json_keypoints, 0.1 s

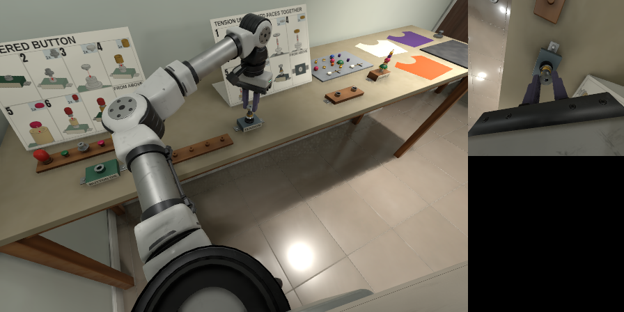R 767 -215 944, 0 -1 -100, 71 71 -1, 23. Base. Camera 244 -20 1350, 62 -16 -77, -26 -97 0
{"arm": {"points": [767.3, -213.6, 1064.4, 752.0, -230.1, 944.6, 782.7, -199.4, 944.3]}, "base": [0.0, 0.0, 0.000]}

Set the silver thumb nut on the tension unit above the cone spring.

{"arm": {"points": [767.4, -212.7, 1063.4, 751.1, -234.8, 943.6, 784.0, -192.7, 943.3]}}
